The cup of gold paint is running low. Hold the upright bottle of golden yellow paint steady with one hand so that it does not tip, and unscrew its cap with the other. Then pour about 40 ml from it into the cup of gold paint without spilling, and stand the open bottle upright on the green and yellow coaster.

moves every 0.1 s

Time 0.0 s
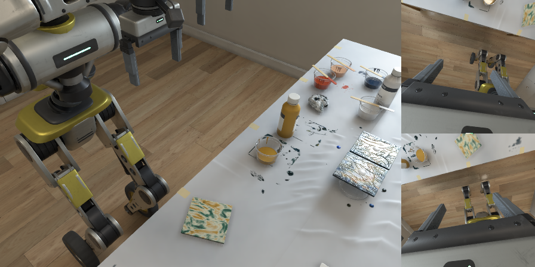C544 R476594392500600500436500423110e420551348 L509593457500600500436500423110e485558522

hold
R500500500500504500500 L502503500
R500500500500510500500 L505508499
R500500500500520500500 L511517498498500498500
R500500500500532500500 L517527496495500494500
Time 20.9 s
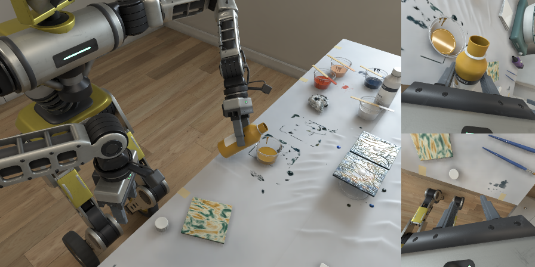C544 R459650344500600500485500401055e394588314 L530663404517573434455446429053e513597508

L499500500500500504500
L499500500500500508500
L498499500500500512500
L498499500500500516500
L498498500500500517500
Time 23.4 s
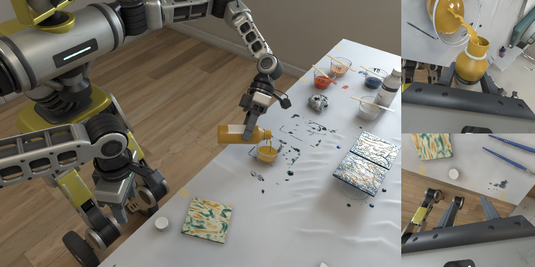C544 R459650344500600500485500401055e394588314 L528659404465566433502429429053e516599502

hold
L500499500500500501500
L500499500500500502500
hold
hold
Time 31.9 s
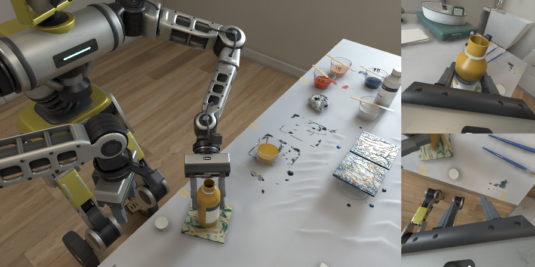C544 R459650344500600500485500401055e394588314 L503661351502534406400500497053e520618468

hold
hold
hold
hold
hold
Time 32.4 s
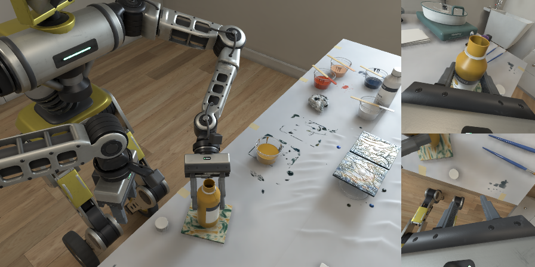C544 R459650344500600500485500401055e394588314 L503661351502534406400500497053e520618468

L500500500
hold
hold
hold
hold
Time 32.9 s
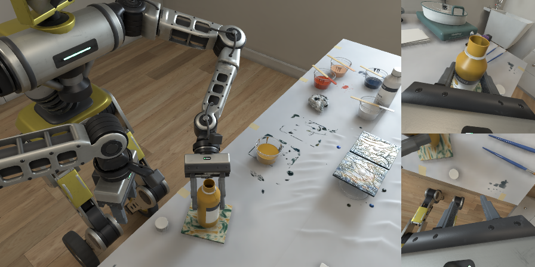C544 R459650344500600500485500401055e394588314 L503661351502534406400500497053e520618468

hold
hold
hold
hold
L500500500500500500540
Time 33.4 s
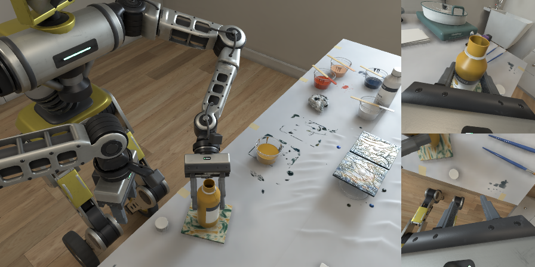C544 R459650344500600500485500401055e394588314 L503661351502534406400500497053e520618468

L500500500500500500540
L500500500500500500540
L500500500500500500524
hold
hold
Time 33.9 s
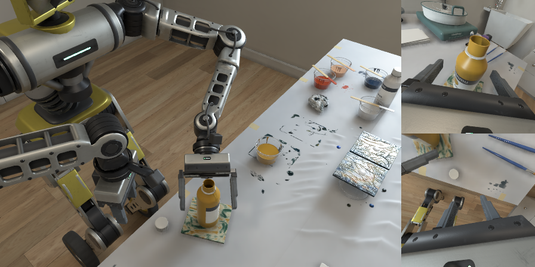C544 R459650344500600500485500401055e394588314 L503661351502534406400500497110e520618468

L500498502
L500495505
L500487512
L500477519
L500468525500501500500
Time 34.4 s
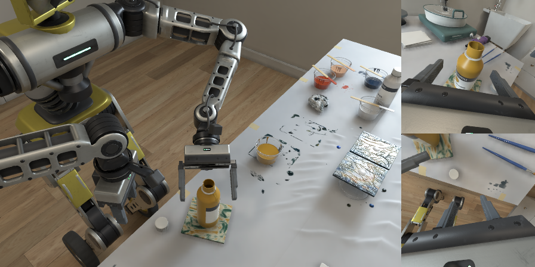C544 R459650344500600500485500401055e394588314 L503656356502534406400500497110e521613473

L499462528
L499460528
L500460525
L500465521e495466521
L499472516e495473517
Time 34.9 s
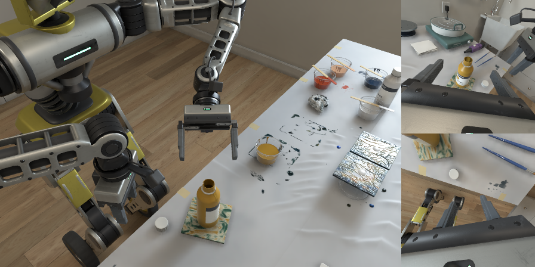C544 R459650344500600500485500401055e394588314 L503636369502534406400500498110e521595487

L499479512
L500486508
L500493504
hold
hold
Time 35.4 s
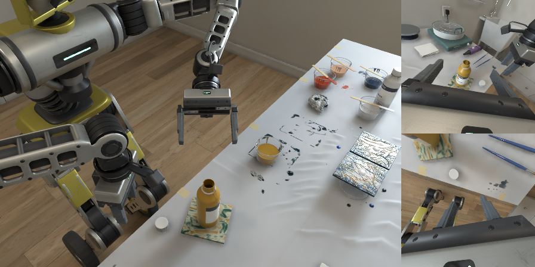C544 R459650344500600500485500401055e394588314 L503629373501534406400500498110e520590492

hold
hold
hold
hold
hold
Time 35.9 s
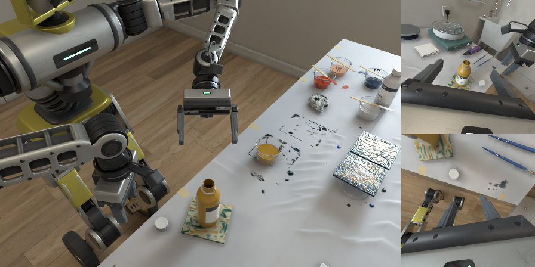C544 R459650344500600500485500401055e394588314 L503629373502534406400500498110e520590492

hold
hold
hold
hold
hold
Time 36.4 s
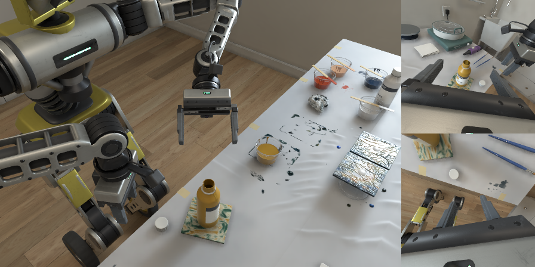C544 R459650344500600500485500401055e394588314 L503629373502534406400500498110e520590492

hold
hold
hold
hold
hold
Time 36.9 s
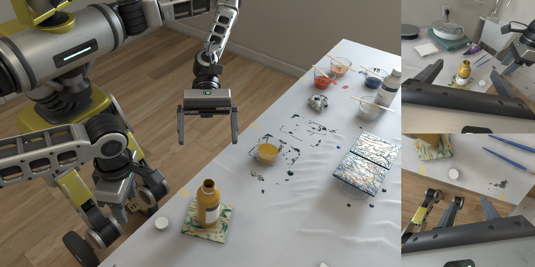C544 R459650344500600500485500401055e394588314 L503629373501534406400500498110e520590492

hold
hold
hold
hold
hold
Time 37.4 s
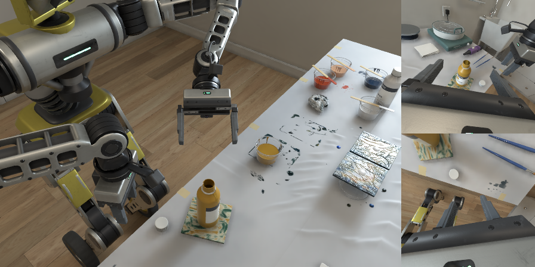C544 R459650344500600500485500401055e394588314 L503629373501534406400500498110e520590492

done
